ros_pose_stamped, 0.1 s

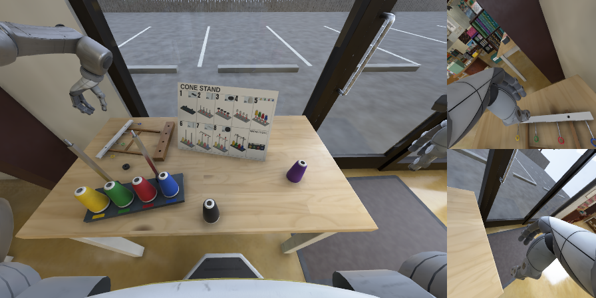R 364 -498 252, 0 0 -100, 64 -77 0, 60, tips 12 12 134, 26 89 136, 7 89 135, -11 43 71. L 709 540 182, -1 3 -100, 22 -97 -4, 31, tips 15 -27 134, 25 -74 135, 6 -75 135, -11 -75 131. Base. Camera 133 -2 548, 67 -1 -74, -2 -100 0
right_pose: {position: {x: 0.3640, y: -0.4982, z: 0.2525}, orientation: {x: 0.940, y: 0.341, z: -0.003, w: 0.000}}
right_gripper: {position: 0.0605}
right_thumb: {thumb_x: 0.0123, thumb_y: 0.0123, thumb_z: 0.1341}
right_index: {index_x: 0.0256, index_y: 0.0891, index_z: 0.1358}
right_middle: {middle_x: 0.0069, middle_y: 0.0888, middle_z: 0.1350}
right_ring: {ring_x: -0.0106, ring_y: 0.0433, ring_z: 0.0710}
left_pose: {position: {x: 0.7088, y: 0.5399, z: 0.1824}, orientation: {x: -0.994, y: -0.112, z: 0.003, w: 0.018}}
left_gripper: {position: 0.0313}
left_thumb: {thumb_x: 0.0147, thumb_y: -0.0271, thumb_z: 0.1341}
left_index: {index_x: 0.0247, index_y: -0.0743, index_z: 0.1353}
left_middle: {middle_x: 0.0063, middle_y: -0.0748, middle_z: 0.1353}
left_ring: {ring_x: -0.0112, ring_y: -0.0755, ring_z: 0.1312}
base: {forward: 0.0000, left: 0.0000, turn_left: 0.000}

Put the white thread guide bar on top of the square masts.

right_pose: {position: {x: 0.3641, y: -0.4982, z: 0.2524}, orientation: {x: 0.940, y: 0.341, z: -0.003, w: 0.000}}
right_gripper: {position: 0.0606}
right_thumb: {thumb_x: 0.0122, thumb_y: 0.0129, thumb_z: 0.1341}
right_index: {index_x: 0.0256, index_y: 0.0893, index_z: 0.1358}
right_middle: {middle_x: 0.0068, middle_y: 0.0888, middle_z: 0.1350}
right_ring: {ring_x: -0.0107, ring_y: 0.0433, ring_z: 0.0711}
left_pose: {position: {x: 0.7090, y: 0.5394, z: 0.1277}, orientation: {x: -1.000, y: -0.021, z: -0.002, w: 0.013}}
left_thumb: {thumb_x: 0.0145, thumb_y: -0.0268, thumb_z: 0.1341}
left_index: {index_x: 0.0247, index_y: -0.0744, index_z: 0.1353}
left_middle: {middle_x: 0.0063, middle_y: -0.0751, middle_z: 0.1353}
left_ring: {ring_x: -0.0112, ring_y: -0.0754, ring_z: 0.1312}
